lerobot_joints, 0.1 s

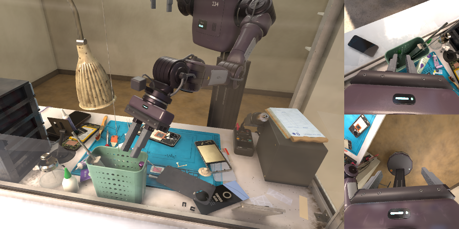R joints 159 22 -113 109 -76 61 171, 362 -65 411, 0 0 -100, 0 -100 0, 110. L joints 45 13 11 63 -10 -70 -173, 757 409 153, 62 14 -77, 22 -98 0, 23. Torso joints 691. Camera 922 775 494, -52 -68 -52, -81 59 5
{"right_j1.pos": 158.7, "right_j2.pos": 21.7, "right_j3.pos": -113.3, "right_j4.pos": 109.0, "right_j5.pos": -75.9, "right_j6.pos": 60.8, "right_j7.pos": 171.4, "right_grip.pos": 100, "left_j1.pos": 44.7, "left_j2.pos": 12.5, "left_j3.pos": 11.1, "left_j4.pos": 63.4, "left_j5.pos": -9.6, "left_j6.pos": -69.6, "left_j7.pos": -173.4, "left_grip.pos": 21, "t1.pos": 690.6}

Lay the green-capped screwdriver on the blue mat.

{"right_j1.pos": 158.7, "right_j2.pos": 21.6, "right_j3.pos": -113.3, "right_j4.pos": 108.9, "right_j5.pos": -75.9, "right_j6.pos": 60.9, "right_j7.pos": 171.4, "right_grip.pos": 100, "left_j1.pos": 44.7, "left_j2.pos": 12.5, "left_j3.pos": 11.1, "left_j4.pos": 63.4, "left_j5.pos": -9.5, "left_j6.pos": -69.6, "left_j7.pos": -173.4, "left_grip.pos": 21, "t1.pos": 690.6}
